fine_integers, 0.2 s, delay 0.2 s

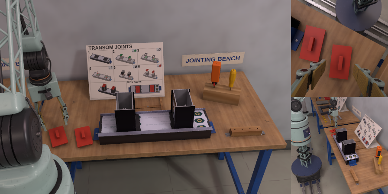R 338 365 98, 0 -1 -100, -89 46 -1, 80. Base. Camera -130 -600 993, 60 52 -61, 64 -77 -3
33794,36513,9779,16346,-26774,145,8023,0,0,0

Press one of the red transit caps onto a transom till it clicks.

33777,36412,9320,16474,-26718,45,8022,12,-7,-1
